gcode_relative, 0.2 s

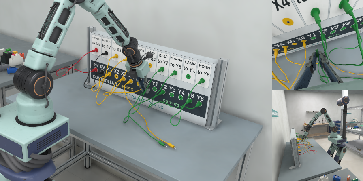R 582 -162 149, 50 -5 -86, -10 -99 0, 11. Base. Camera -715 -863 796, 79 46 -41, 52 -85 6

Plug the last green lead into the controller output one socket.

G91 G1 X25.9 Y-1.5 Z-10.6 A-0.2 B0.2 C1.4 S0.0
